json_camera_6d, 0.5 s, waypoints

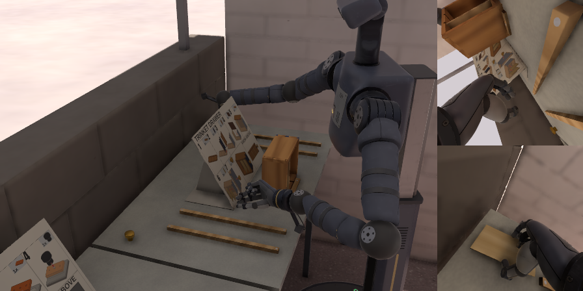R 19 -92 2265, -15 85 50, 37 -42 83, 37, tips 15 11 114, 15 82 115, 6 44 70, -10 40 62, -22 40 56. L 72 186 1520, -96 23 18, -8 39 -92, 21, tips 15 -29 124, 24 -65 126, 6 -65 125, -10 -40 66, -22 -39 59. Base. Camera 946, -3 -89 -45
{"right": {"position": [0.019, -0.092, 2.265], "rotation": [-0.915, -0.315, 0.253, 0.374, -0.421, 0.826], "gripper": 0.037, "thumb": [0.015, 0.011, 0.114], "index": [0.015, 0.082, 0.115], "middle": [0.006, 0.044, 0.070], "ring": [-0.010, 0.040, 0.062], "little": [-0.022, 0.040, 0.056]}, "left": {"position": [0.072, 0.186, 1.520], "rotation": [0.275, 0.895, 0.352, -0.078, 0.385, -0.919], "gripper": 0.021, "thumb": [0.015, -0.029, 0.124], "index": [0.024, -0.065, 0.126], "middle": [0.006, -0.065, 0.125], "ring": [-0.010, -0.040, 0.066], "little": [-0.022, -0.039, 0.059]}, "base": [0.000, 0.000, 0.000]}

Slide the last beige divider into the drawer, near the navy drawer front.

{"right": {"position": [0.019, -0.114, 2.255], "rotation": [-0.914, -0.316, 0.253, 0.374, -0.421, 0.826], "gripper": 0.022, "thumb": [0.015, 0.021, 0.112], "index": [0.016, 0.072, 0.113], "middle": [0.006, 0.044, 0.067], "ring": [-0.010, 0.042, 0.060], "little": [-0.022, 0.040, 0.054]}, "left": {"position": [0.072, 0.186, 1.520], "rotation": [0.274, 0.895, 0.352, -0.078, 0.386, -0.919], "gripper": 0.020, "thumb": [0.015, -0.029, 0.124], "index": [0.024, -0.065, 0.126], "middle": [0.006, -0.065, 0.125], "ring": [-0.010, -0.040, 0.065], "little": [-0.021, -0.039, 0.059]}, "base": [0.000, 0.000, 0.000]}
